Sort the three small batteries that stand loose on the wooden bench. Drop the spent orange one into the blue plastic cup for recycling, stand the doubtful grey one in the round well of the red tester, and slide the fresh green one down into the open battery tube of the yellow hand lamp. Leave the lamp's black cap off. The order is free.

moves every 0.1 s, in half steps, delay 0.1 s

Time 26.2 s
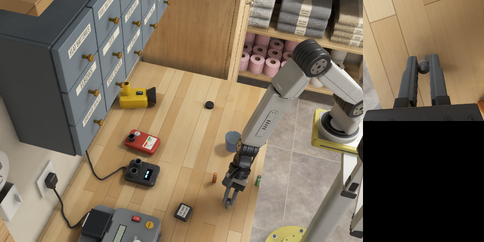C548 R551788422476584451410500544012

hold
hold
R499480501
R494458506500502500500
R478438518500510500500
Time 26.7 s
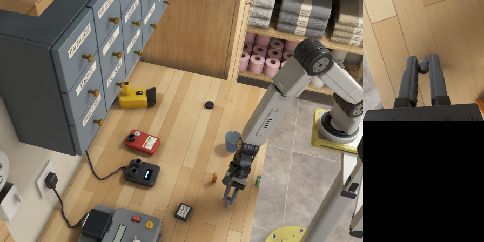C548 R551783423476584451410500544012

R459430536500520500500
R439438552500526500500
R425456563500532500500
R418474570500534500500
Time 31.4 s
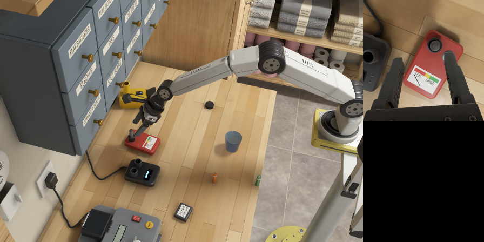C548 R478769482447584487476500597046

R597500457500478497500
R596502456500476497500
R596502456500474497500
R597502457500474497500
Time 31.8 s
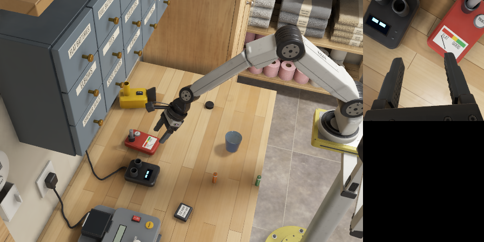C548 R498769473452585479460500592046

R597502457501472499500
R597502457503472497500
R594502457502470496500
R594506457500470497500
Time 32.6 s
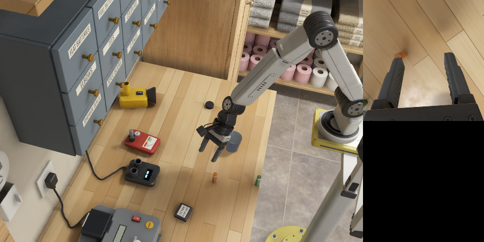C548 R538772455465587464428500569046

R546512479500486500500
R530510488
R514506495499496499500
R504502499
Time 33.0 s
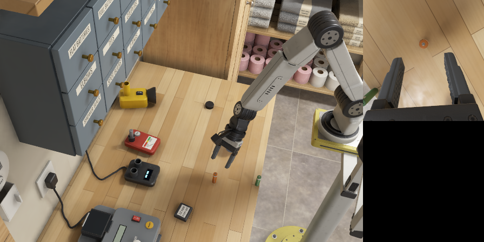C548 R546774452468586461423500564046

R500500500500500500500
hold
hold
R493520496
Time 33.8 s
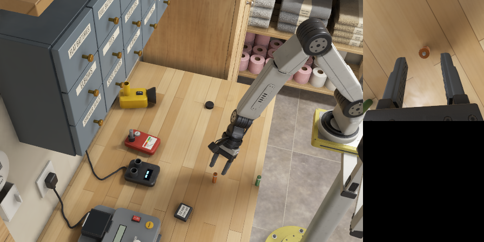C548 R543783449468587461423500564028

R493526493
R496512496
hold
hold
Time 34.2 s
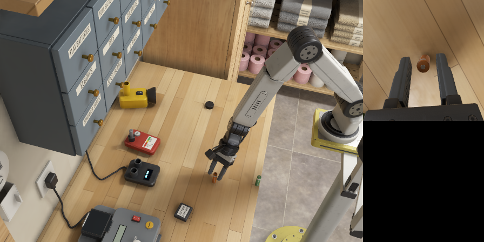C548 R542787447468587461423500564028

R501500501500500500472
hold
hold
hold
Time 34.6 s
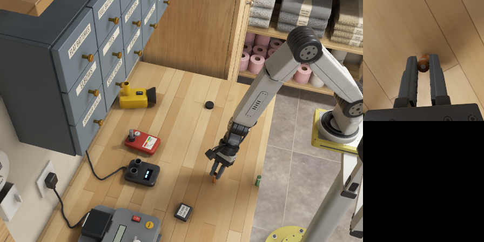C548 R542787448468587461423500564012

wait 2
R500482500
R500462503
R507438513500496500500
R513424529500494500500
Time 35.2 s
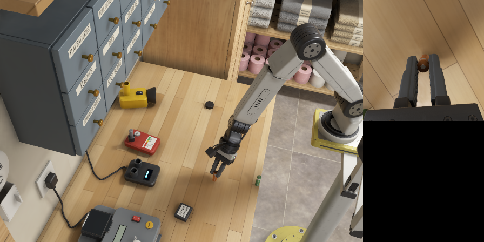C548 R542782448468587461423500564012

R526430550500494500500
R536448570500496500500
R543470583
R544486587
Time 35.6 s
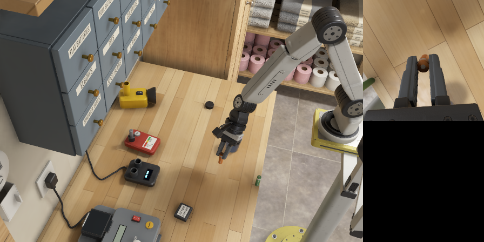C548 R548768460469586460421500561012

R546494589501500499500
R544498587501504499500
R539502576500508500500
R532504563500510500500
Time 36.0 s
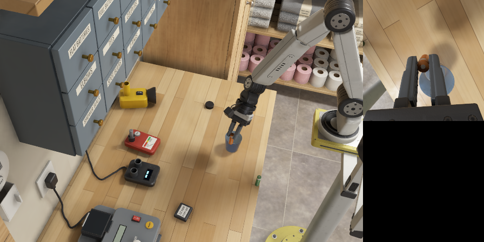C548 R558767479469587461422500562012

R523504544500508500500
R513502529501506499500
R505500514501504499500
R503500506
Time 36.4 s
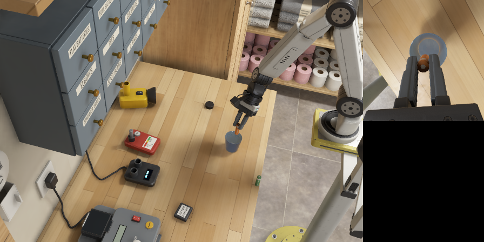C548 R562767488467587463425500567012

hold
hold
R490508493
R483520485
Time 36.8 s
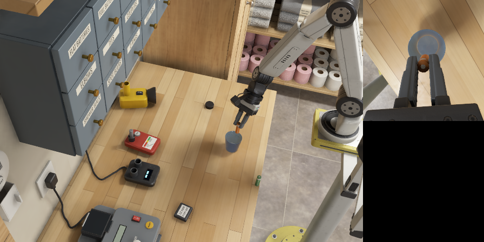C548 R562768488467587463426500567012

R486540488
R492554494
R497554497
R499544499
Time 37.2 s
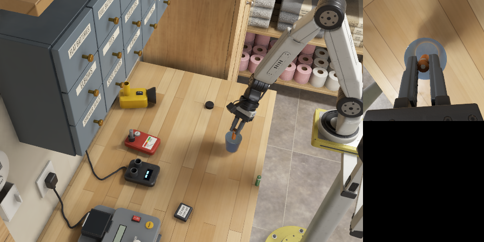C548 R560777486467587463426501567012

R500532500
R500522500500502500510
hold
R501502501500500500500
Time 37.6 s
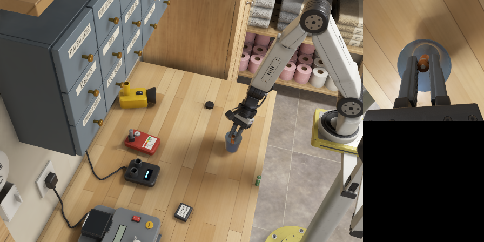C548 R560783486467587463426501567022

hold
hold
hold
hold
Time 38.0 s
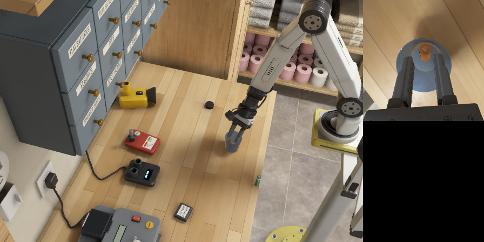C548 R560783486467587463426500567022

hold
hold
R499482499
R502462496499498501523
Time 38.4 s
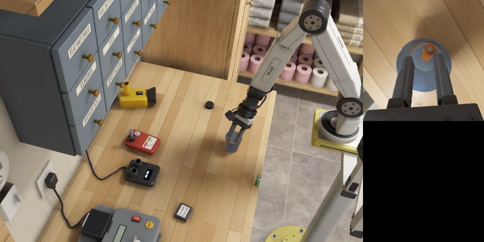C548 R560783486467587463426501567022

R509442486497490503500
R516436474494484506500
R524452458491476505500
R530476450490468507500
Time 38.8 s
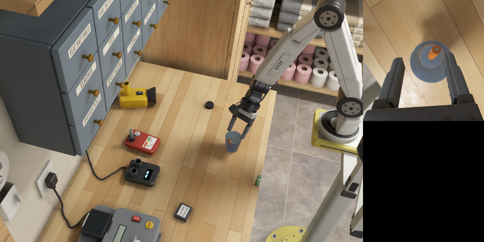C548 R562771482468585458421500561045

R531494448487466507500
R530500450487468507500
R530504450489468505500
R531506451487466504500
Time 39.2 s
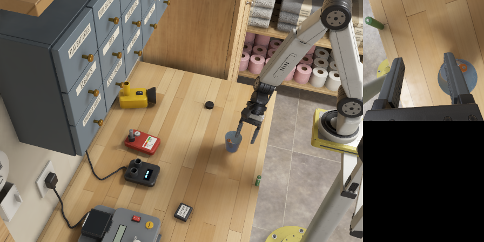C548 R569769471476579444408500540045

R530508453487466504500
R530512453489466503500
R531516451490466501500
R530516453490468501500
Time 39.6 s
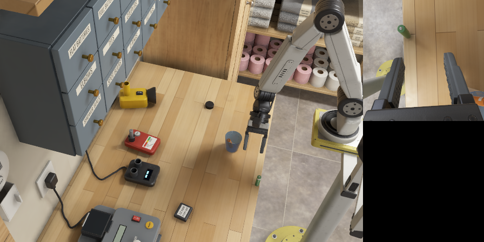C548 R575772460490573433401500515045

R522516462494478500500
R515512475497486500500
R509506489
R504502496
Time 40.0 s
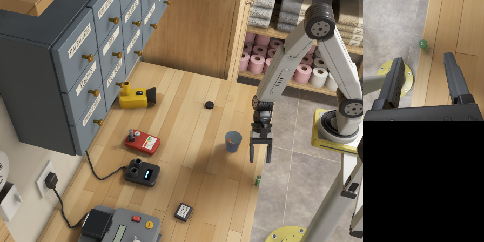C548 R579774453500571429400500500045

hold
hold
R499516490
R496534479500502500493
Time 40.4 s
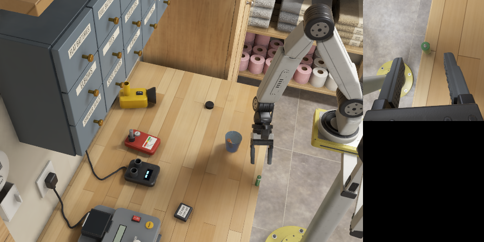C548 R580775452500571429400500500045

R498544472
R499546470500502500483
R499538476500500500500
R499524484500498500500
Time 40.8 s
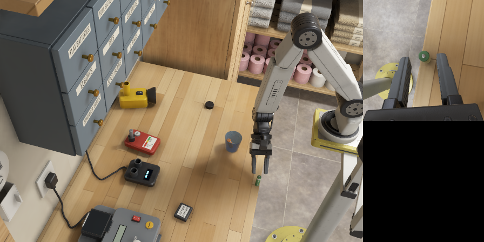C548 R579784446500570429400500501028

R499510493
hold
R500500500
R500500500500500500472
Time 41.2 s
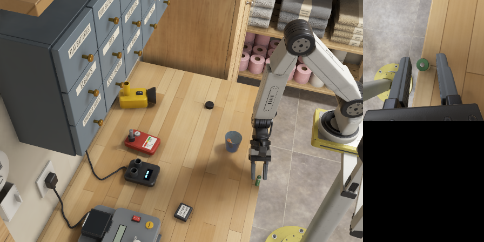C548 R579786445500570429400500500028

hold
hold
hold
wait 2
R500482500
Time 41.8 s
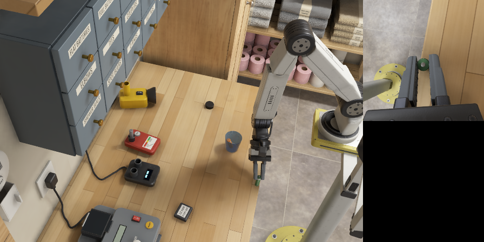C548 R579786445500570429400500500012

R496460504500502500500
R481436515500512500500
R468424527500522500500
R454432538500530500500
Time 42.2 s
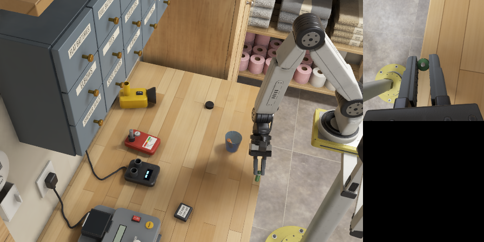C548 R577776447496571429400500506012

R444448545500536500500
R438462551500538500500
R436472552500536500500
R435480554500536500500
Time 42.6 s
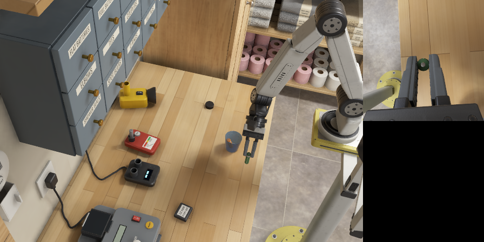C548 R565766457478571433405500532012

R432484556500536500500
R431488558501538501500
R429490559501538501500
R428488560500536500500
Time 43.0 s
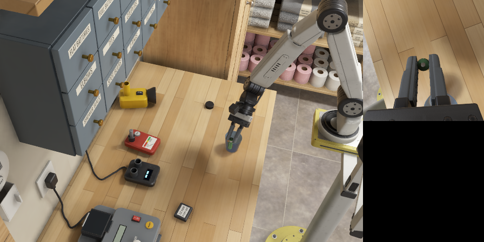C548 R550762470460571442417500556012

R426488562500536500500
R425488563500538500500
R422488566500538500500
R420488567500536500500
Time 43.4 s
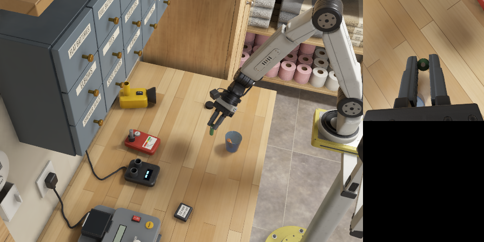C548 R534760483446571454436501577012

R419488569501536501500
R418486573501536501500
R418488573500536500500
R416490571500534500500
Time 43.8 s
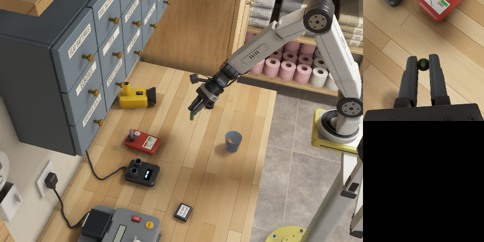C548 R516757499436571470458500591012

R416490571500532500500
R416492571501530501500
R418494573501530501500
R419496571500528500500
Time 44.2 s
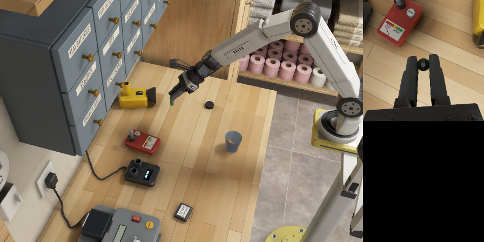C548 R498756514431571486481500598012

R418496570500528500500
R419498569500526500500
R422500566500522500500
R431502560500518500500
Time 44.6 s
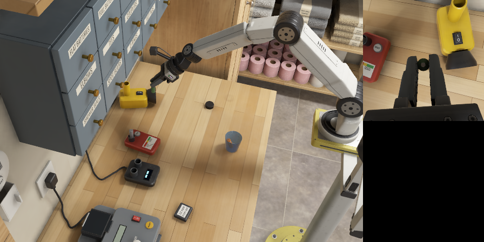C548 R481755530430571500500500600012

R441502551500514500500
R455500537500510500500
R471500525
R486500514
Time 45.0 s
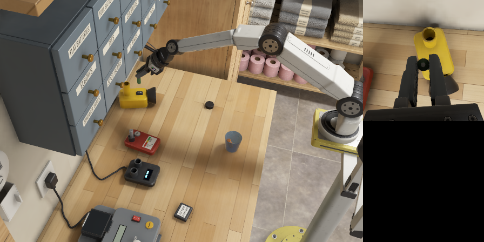C548 R469756539430571506509500600012

hold
hold
hold
R482502501
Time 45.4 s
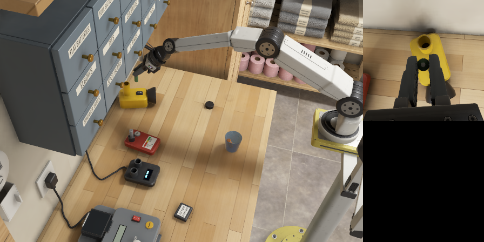C548 R468756541430571506509500600012

R463506502
R456510500
R458510502
R472518502
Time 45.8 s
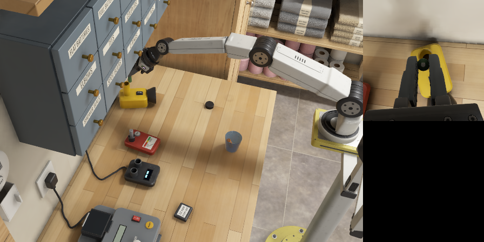C548 R460757541430571506509500600012

R487526501
R494530500
R497532500
R500530500
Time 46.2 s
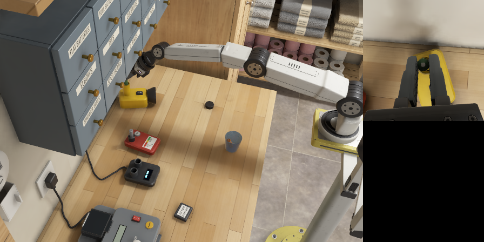C548 R458764541430571506509500600012

R500526500500502500521
R500516500
R500506500
hold
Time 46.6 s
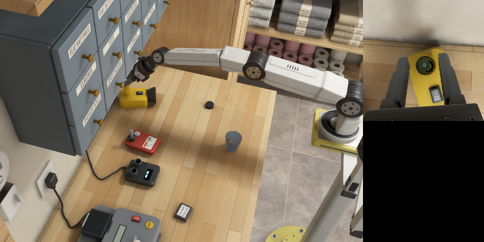C548 R458767541430571507510500600033

hold
hold
hold
hold
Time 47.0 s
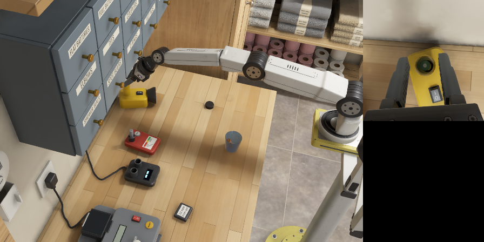C548 R458767541430571507510500600033

hold
R507480499
R517464495500500500534
R529464489
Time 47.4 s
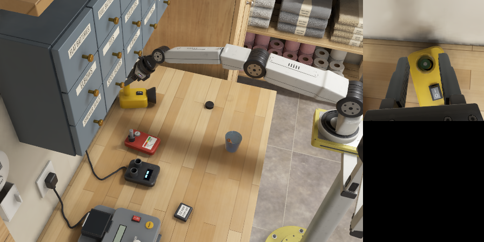C548 R460763541430571507510500600033

R540478487
R544482486
R547484486
R556486480
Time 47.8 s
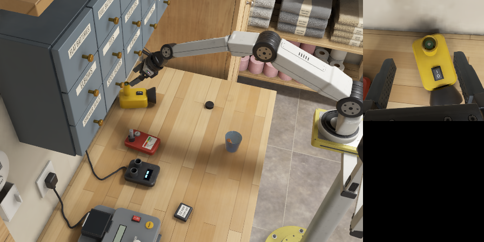C548 R469759538430571507510500600067

R567490478
R561494480
R543498487
R523500492
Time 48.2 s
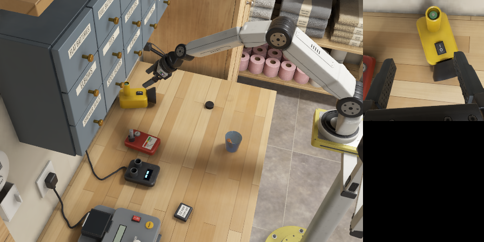C548 R481757534430571507510500599067

hold
hold
hold
hold
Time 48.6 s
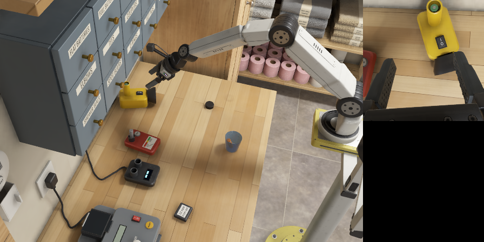C548 R482757533430571507510500599067

hold
hold
hold
hold
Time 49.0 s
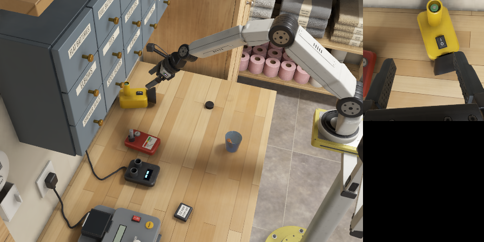C548 R482757533430571507510500600067

hold
hold
hold
hold
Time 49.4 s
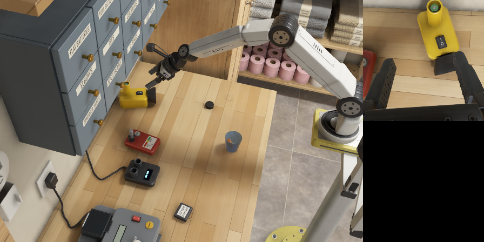C548 R482757533430571507510500600067

done
